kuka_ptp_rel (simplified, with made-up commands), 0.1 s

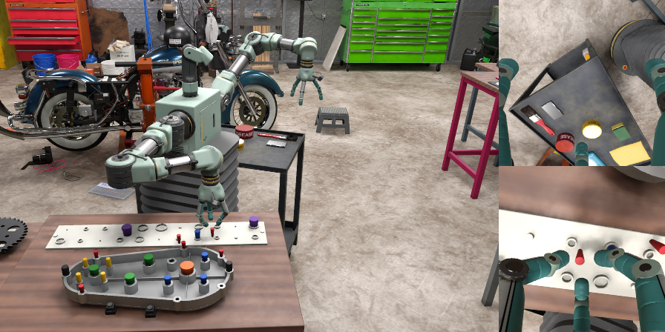R joints 86 90 -85 136 -126 110 8, 289 -405 1073, 1 -1 -100, -100 -3 -1, 33, tips 0 -25 146, 21 12 146, -21 12 146. L joints -17 129 22 94 -87 107 -107, 414 436 1299, 0 0 -100, 0 -100 0, 142, tips 0 82 147, 71 -41 147, -71 -41 147. Torso joints 481. Base. Camera 840 -1623 1909, -29 86 -42, 94 33 1

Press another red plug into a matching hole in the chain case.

R: PTP_REL {A1 -0.61, A2 -0.10, A3 -0.29, A4 0.38, A5 -0.33, A6 -0.80, A7 0.89}
R: GRIP(33.2)
